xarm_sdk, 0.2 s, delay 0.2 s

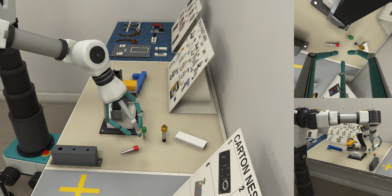R 666 -317 97, 39 8 -92, 90 17 39, 37, tips 0 -25 199, 22 12 200, -22 12 199. Base. Camera 865 -1002 686, -19 82 -55, 98 22 -1
arm.set_servo_cartesian([665.7, -316.8, 96.9, 156.9, -0.1, 101.0])
arm.set_gripper_position(180)
arm.move_thumb(0.0, -24.8, 199.0)
arm.move_index(21.8, 12.2, 199.7)
arm.move_middle(-21.7, 12.2, 199.2)
base.move(0.0, 0.0, 0.0)

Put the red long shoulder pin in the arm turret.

arm.set_servo_cartesian([659.5, -311.4, 67.7, 176.1, -1.7, 70.2])
arm.move_thumb(0.0, -25.7, 199.3)
arm.move_index(21.8, 12.1, 199.7)
arm.move_middle(-21.6, 12.2, 199.3)
base.move(0.0, -0.2, 0.0)
